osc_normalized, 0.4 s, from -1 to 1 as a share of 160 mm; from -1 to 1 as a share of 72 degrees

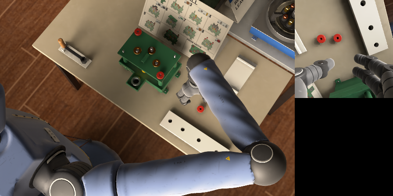R 645 -324 916, -1 0 -100, -90 43 1, 40, tips 0 -32 176, 15 31 177, -15 30 178. Base. Camera 196 -504 2509, 19 20 -96, 59 -81 -5

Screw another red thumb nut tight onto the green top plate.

[0.035, -0.232, -0.350, 0.001, -0.002, 0.426, 0.48, 0.000, 0.000, 0.000, 0.000, 0.000, 0.000, 0.000, 0.000, 0.000, 0.000, 0.000, 0.000]
